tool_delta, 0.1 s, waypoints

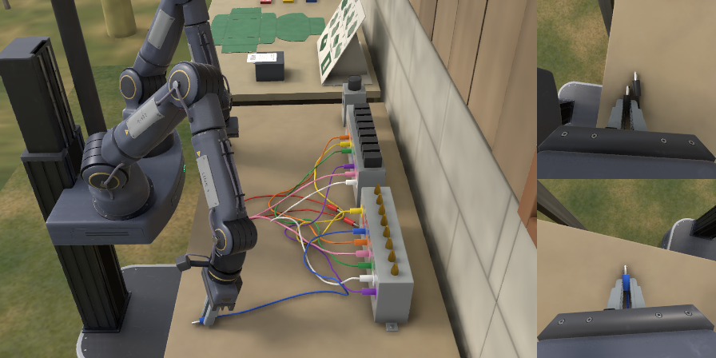R -171 924 775, -33 94 -10, -29 0 96, 12. L -185 925 1450, -1 94 34, 100 0 3, 12. Base. Camera 1741, -3 59 81, 100 4 0

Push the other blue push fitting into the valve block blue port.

R503516448506500486488 L526520456496501513488 B500500500
